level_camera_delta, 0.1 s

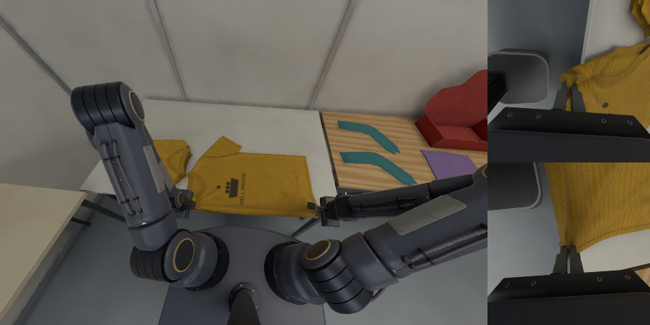R 336 731 215, 2 98 21, 10 -21 97, 5. L -241 732 246, 2 98 21, 10 -21 97, 7. Base. Head 6 56. Camera 795, 0 83 56, 100 0 0

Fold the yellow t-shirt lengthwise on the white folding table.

R500499498500500500495 L500499498500500500498 B519501500
